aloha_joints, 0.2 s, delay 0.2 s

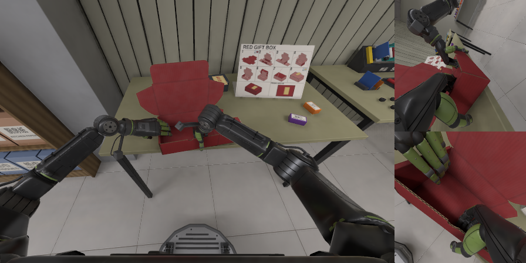R joints 53 15 -61 92 38 -89 45, 489 -8 800, -23 -5 -97, 93 27 -24, 38, tips 14 15 124, 21 66 124, 4 70 123, -12 68 121, -27 71 109. L joints 35 50 -40 102 83 -50 -64, 512 177 830, 47 -10 -88, -10 98 -17, 74, tips 15 -5 124, 21 -100 124, 4 -88 126, -12 -88 122, -27 -94 107. Torso joints 366. Base. Head 0 49. Camera 97 2 1332, 66 0 -75, 0 -100 0
[0.613, 0.869, -0.698, 1.780, 1.441, -0.875, -1.112, 0.77, 0.015, -0.005, 0.124, 0.021, -0.100, 0.124, 0.004, -0.088, 0.126, -0.012, -0.088, 0.122, -0.027, -0.094, 0.107, 0.932, 0.269, -1.067, 1.606, 0.665, -1.546, 0.782, 0.39, 0.014, 0.015, 0.124, 0.021, 0.066, 0.124, 0.004, 0.070, 0.123, -0.012, 0.068, 0.121, -0.027, 0.071, 0.109, 0.366, 0.000, 0.000, 0.000, 0.001, 0.851]

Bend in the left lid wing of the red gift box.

[0.866, 0.800, -0.741, 1.655, 1.500, -1.213, -0.887, 0.73, 0.015, -0.005, 0.124, 0.021, -0.090, 0.125, 0.004, -0.089, 0.126, -0.012, -0.089, 0.122, -0.028, -0.091, 0.109, 0.921, 0.266, -1.078, 1.585, 0.658, -1.540, 0.782, 0.44, 0.016, 0.017, 0.125, 0.021, 0.072, 0.126, 0.004, 0.074, 0.125, -0.012, 0.069, 0.121, -0.027, 0.071, 0.109, 0.366, 0.000, 0.000, -0.001, 0.003, 0.851]
